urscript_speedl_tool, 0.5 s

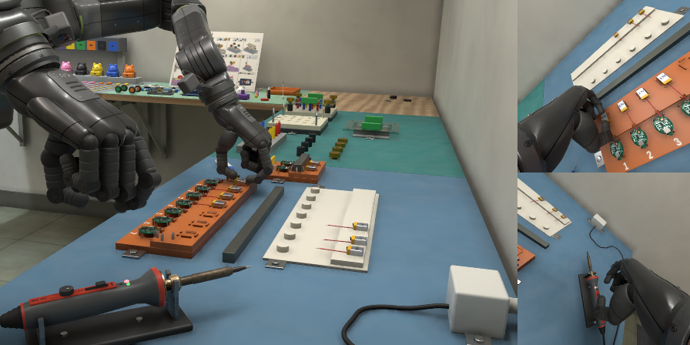R -145 174 510, 0 100 0, 97 0 -23, 15, tips 17 26 107, 18 68 108, 6 43 74, -10 40 66, -22 39 60. L -22 265 964, -11 99 2, -96 -11 26, 7, tips 18 -31 107, 18 -61 108, 7 -44 69, -10 -41 61, -22 -40 55. Base. Camera 1066, 1 25 97, 100 -3 0

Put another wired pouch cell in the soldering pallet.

speedl(in_tool([0.000, 0.000, 0.000, 0.00, 0.00, 0.00]), a=5) # right
rq_move(215) # right
set_thumb([0.000, 0.000, 0.000]) # right
set_index([0.000, 0.000, 0.000]) # right
set_middle([0.000, 0.000, 0.000]) # right
set_ring([0.000, 0.000, 0.000]) # right
set_little([0.000, 0.000, 0.000]) # right
speedl(in_tool([-0.001, -0.001, 0.004, 0.20, 0.00, 0.00]), a=5) # left
rq_move(247) # left
set_thumb([0.000, 0.000, 0.000]) # left
set_index([0.000, 0.000, 0.000]) # left
set_middle([0.000, 0.000, 0.000]) # left
set_ring([0.000, 0.000, 0.000]) # left
set_little([0.000, 0.000, 0.000]) # left
set_base([0.000, 0.000, 0.000])
